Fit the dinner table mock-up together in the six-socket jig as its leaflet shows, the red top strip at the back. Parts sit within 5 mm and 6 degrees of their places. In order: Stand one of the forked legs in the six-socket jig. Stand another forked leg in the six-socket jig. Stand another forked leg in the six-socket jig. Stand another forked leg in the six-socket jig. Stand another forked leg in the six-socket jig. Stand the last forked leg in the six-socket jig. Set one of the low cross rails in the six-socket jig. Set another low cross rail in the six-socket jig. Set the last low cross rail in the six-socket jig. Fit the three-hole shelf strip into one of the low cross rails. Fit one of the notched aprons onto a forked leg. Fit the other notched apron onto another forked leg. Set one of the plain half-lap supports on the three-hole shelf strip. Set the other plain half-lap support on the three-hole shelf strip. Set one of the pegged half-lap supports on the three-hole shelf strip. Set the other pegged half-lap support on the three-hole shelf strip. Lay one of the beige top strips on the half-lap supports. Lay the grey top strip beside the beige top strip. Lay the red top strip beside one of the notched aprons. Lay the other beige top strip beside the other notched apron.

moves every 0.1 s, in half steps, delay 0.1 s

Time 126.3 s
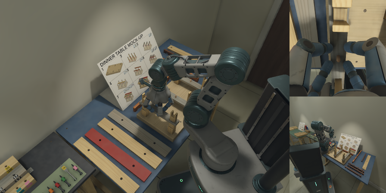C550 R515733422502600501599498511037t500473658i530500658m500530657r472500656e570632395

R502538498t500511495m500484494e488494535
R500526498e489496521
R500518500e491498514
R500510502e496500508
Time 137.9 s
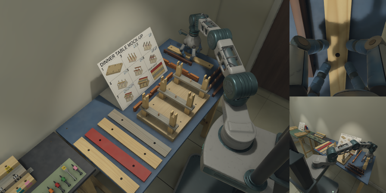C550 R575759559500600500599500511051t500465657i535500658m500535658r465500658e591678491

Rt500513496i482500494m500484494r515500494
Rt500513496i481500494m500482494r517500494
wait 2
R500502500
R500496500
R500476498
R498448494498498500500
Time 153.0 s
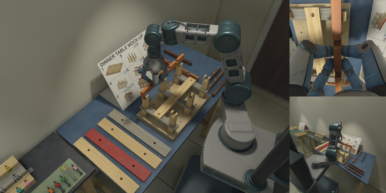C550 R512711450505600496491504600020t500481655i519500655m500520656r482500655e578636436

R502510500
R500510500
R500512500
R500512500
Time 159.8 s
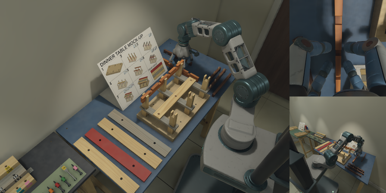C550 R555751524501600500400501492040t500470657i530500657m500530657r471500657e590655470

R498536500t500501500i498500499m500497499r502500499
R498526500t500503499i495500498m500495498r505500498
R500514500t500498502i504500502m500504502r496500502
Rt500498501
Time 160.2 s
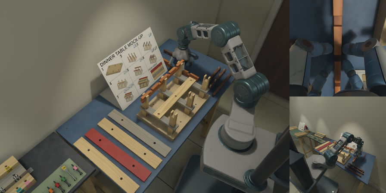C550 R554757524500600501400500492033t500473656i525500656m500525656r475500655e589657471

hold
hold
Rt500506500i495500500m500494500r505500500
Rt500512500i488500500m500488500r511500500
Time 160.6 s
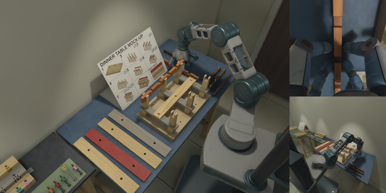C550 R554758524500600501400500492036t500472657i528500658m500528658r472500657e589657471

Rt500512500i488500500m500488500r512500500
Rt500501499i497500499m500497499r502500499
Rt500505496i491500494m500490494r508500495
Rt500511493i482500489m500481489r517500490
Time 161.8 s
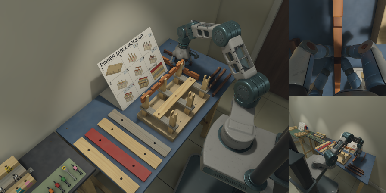C550 R554753524500600501400500492019t500481656i519500656m500519656r480500656e590656470

R528394494500488500500
R533390492498484500500
R537390490498484500500
R537390490498484500500
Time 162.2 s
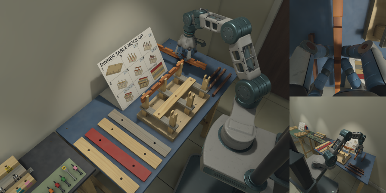C550 R561728522499600501402499481019t500481656i519500656m500519656r480500656e598646462

R537390488500484500500
R541400486500482500500
R547416481498478498500
R560444471498472498500
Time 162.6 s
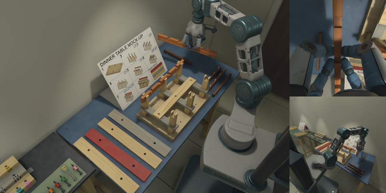C550 R569709520499600501404499471019t500481656i519500656m500519656r480500656e603641457

R566470460498466500500e555482457
R567484446500462500500e559482447
R558488435500460500500
R535492424500460500500
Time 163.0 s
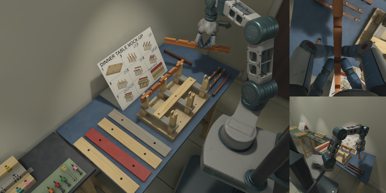C550 R582703511499600501415500448019t500481656i519500656m500519656r480500656e613636447

R513494417498462498500
R489496415498462498500
R469498416498460500500
R455498419498460500500
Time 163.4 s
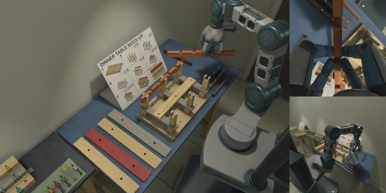C550 R583702493500600501433501426019t500481656i519500656m500519656r480500656e621632433

R448498423498460500500
R444500425498460500500i482499491r519499490
R442500426498462500500
R444500427498462500500
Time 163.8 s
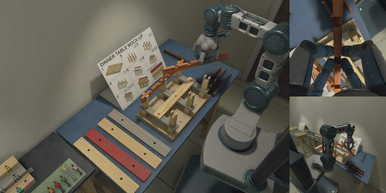C550 R573702477500600501457501410019t500481656i519500656m500519656r480500656e623631426

R446500425498460500500i482499490r519499489
R455500419498460500500
R467502416498460500500
R485506417498462500500
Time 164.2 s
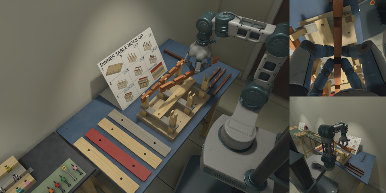C550 R562702458501600501489501401019t500481656i519500656m500519656r480500656e624630423

R498512424498466502500t500511495i482499491m499479488r519499490
R509524442498474502500i482499491r519499490
R512532463498482500500i482499490r519499489
R507524482i482499490r519499489
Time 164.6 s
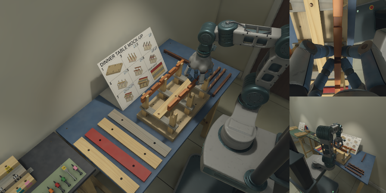C550 R562706446500600500507500400019t500481656i519500656m500519656r480500656e629631421

Ri482499490r519499489
Ri482499490r519499489
Ri482499490r519499489
Ri482499490r519499489
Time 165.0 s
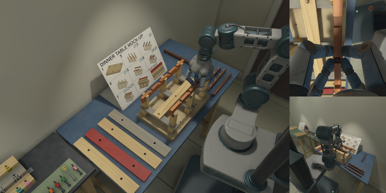C550 R563708445500600500509500400019t500481656i519500656m500519656r480500656e630631421

R500502500i482498490r519498489
R502506500498498502500i482498490r519498489
R502510500i482498490m499479487r519498489
R500510500498500502500i482498490m499479487r519498489
R500510500498500500500i482498490r519498489
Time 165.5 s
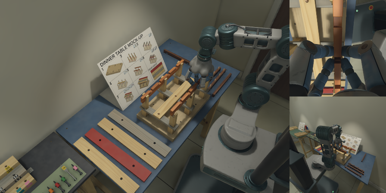C550 R563709445500600499510499401019t500481656i519500656m500519656r480500656e630631421

R500510500498500500500i482498491m499479488r519498490
R500510500i482498491m499479488r519498490
R500510500i482498491m499479488r519498490
R500510500i482498491m499479488r519498490
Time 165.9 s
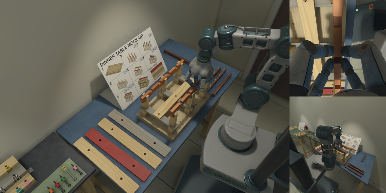C550 R563712445500600498510498401019t500480656i519500656m500519656r480500656e629631421

R500510500i482498490r519498489
R500510500i482498490m499479488r519498490
R500510500i482498490m499479488r519498490
R500510500i482498491m499479488r519498490
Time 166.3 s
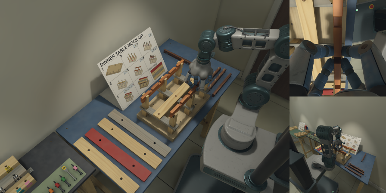C550 R563714445499600498510498401019t500480656i519500656m500519656r480500656e628630421

R500510500i482498491m499479488r519498490
R500510500i482498490r519498489
R500510500i482498490m499479488r519498489
R500510500i482498490m499479488r519498489
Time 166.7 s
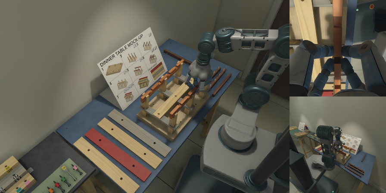C550 R563716445499600498510498401019t500480656i519500656m500519656r480500656e628630422

R500510500i482498491m499479488r519498490
R500510500i482498491m499479488r519498490
R500510500i482498490r519498489
R500510500i482497490m499479488r519498489
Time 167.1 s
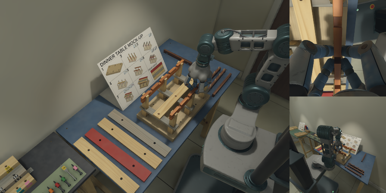C550 R563719445500600498510498401019t500480656i519500656m500519656r480500656e627630422

R500510500i482497490m499479488r519497489
R500508500i482497490m499479488r519497490
Ri482497491m499479488r519497490
R500500500i482497491m499479488r519497490
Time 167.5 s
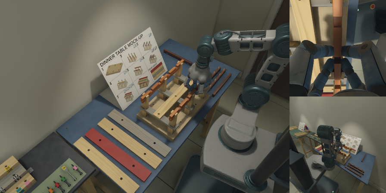C550 R563720445499600498510498401019t500480656i519500656m500519656r480500656e627630422

Ri482497491m499479488r519497490
Ri482497490m499479488r519497489
Ri482497490m499479488r519497489
R500500500i482497490m499479488r519497489
Ri482497491m499479488r519497490
Rt500507497i489498495m499487493r512498494
Rt500501499i498500499m500498499r502500499
Rt500498500i502500500m500502500r498500500
Rt500496500i504500500m500504500r496500500
Rt500495500i504500500m500504500r496500500
Rt500497500
Ri502500500m500502500r498500500
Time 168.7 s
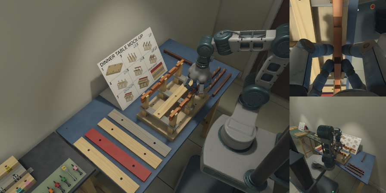C550 R563720445499600498510498401028t500476656i523500656m500523656r476500656e627630422

Rt500498501i503500501m500504501r498500501
R500490500t500497501i504500501r497500501
R500464500t500497501m500504501r497500501
R500442506500502500500i503500501
R499436520500508500500
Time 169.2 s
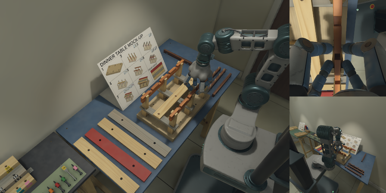C550 R563715445499600498510498401036t500472657i527500657m500527657r473500657e628630422

R500446540500514498500
R502468564500524498500i501500500r499500501
R505488582500532498500
R510504595500536500500
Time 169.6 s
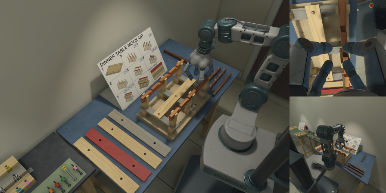C550 R564706458500600498494498400037t500472657i529500658m500528657r472500658e625630422

R516516597502538500500t500499501
R522528597502538500500
R522536595502538498500
R524542596502538498500
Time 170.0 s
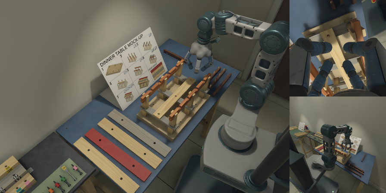C550 R568711478499600498467497406038t500471658i529500658m500528657r471500658e618631429

R524546596502538500500
R524546598504538500500
R522546597504538498500
R518544597502538498500e476528569
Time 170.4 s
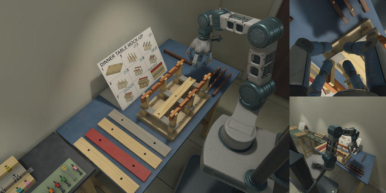C550 R572719495499600498446498416038t500471658i529500658m500528657r471500658e613633438

R514544597502538500500e478534573
R510546597502538500500e474538575
R500546598504538500500e469542576
R490546598504538498500
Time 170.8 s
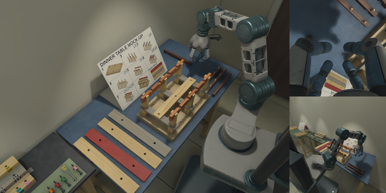C550 R575729518499600498423498436038t500471658i529500658m500528657r471500658e606642458

R484546597504538498500
R472546595502538500500
R461546590502538500500
R451546585504538500500
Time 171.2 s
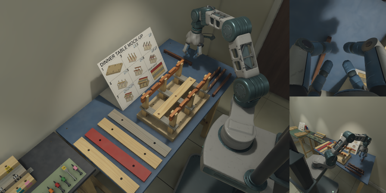C550 R570738538499600499409499460038t500471658i529500658m500528657r471500658e597654474

R443548581504536498500
R436550574502536498500
R438552562502532500500
R451552543504524500500
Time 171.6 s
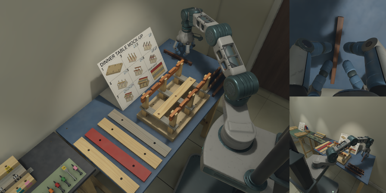C550 R558748553500600499401500484038t500471658i529500658m500528657r471500658e583672487

R471542524504514500500
R485522511502506500500
hold
hold
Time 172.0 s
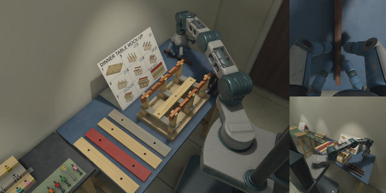C550 R554754556500600500400500490038t500471658i529500658m500528657r471500658e579680489

hold
R498516500502500500500
R496532500
R498534500
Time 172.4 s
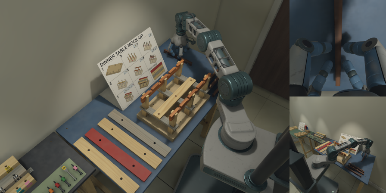C550 R554757556500600501400500490038t500471658i529500658m500528657r471500658e579680489

R500526500
R500514500
hold
hold
